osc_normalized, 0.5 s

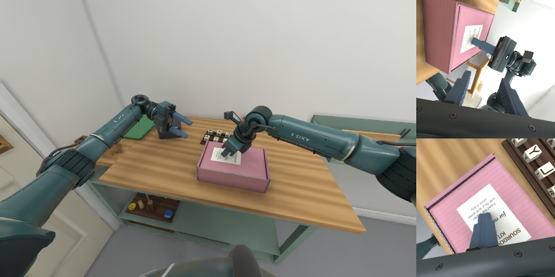R 530 37 95, 20 42 -89, 90 -43 0, 0. L 531 186 188, -20 -93 -30, 8 -32 94, 50. Base. Camera 115 18 473, 79 16 -60, 20 -98 0

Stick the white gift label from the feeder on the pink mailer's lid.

[0.008, 0.223, 0.016, 0.000, 0.000, 0.000, 0.99, 0.000, 0.000, 0.000, 0.000, 0.000, 0.000, 0.09, 0.000, 0.000, 0.000]
